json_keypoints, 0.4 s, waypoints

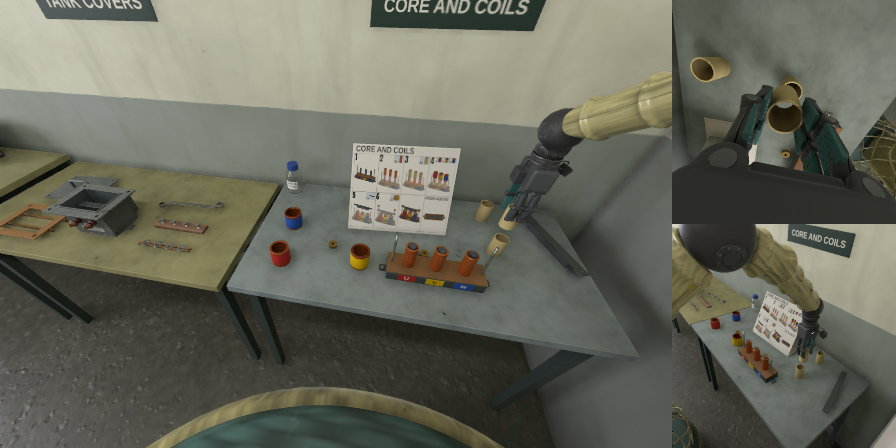R 775 -374 164, 0 0 -100, -100 1 0, 39. Base. Camera 132 14 640, 72 13 -68, 18 -98 0
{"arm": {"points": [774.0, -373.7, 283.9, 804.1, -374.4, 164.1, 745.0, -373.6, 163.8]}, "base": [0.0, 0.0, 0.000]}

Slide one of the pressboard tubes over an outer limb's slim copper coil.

{"arm": {"points": [653.9, -270.0, 314.1, 681.9, -270.3, 194.0, 624.9, -269.6, 194.2]}, "base": [-0.1, 0.0, 0.000]}
